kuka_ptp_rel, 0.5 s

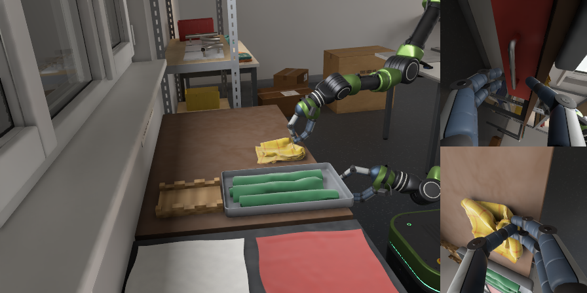R joints -26 31 66 -29 -37 -143, 745 59 830, 40 10 -91, -91 -6 -41, 0, tips 0 -2 141, 12 5 147, -12 -3 144. L joints 22 8 54 133 -66 43, 642 273 739, 87 -37 -33, 30 -13 94, 40, tips 0 29 146, 12 -28 147, -12 -28 146. Torso joints 568. Base. Camera 1076 1332 1370, -4 -92 -39, -99 7 -7

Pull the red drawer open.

R: GRIP(0.3)
L: PTP_REL {A1 -2.37, A2 3.96, A3 -7.06, A4 2.79, A5 -0.71, A6 -3.98}
L: GRIP(7.0)
L: SET_thumb({thumb_x 0.0, thumb_y -14.7, thumb_z -3.8})
L: SET_index({index_x 0.0, index_y 12.3, index_z -2.7})
L: SET_middle({middle_x 0.0, middle_y 12.0, middle_z -2.7})
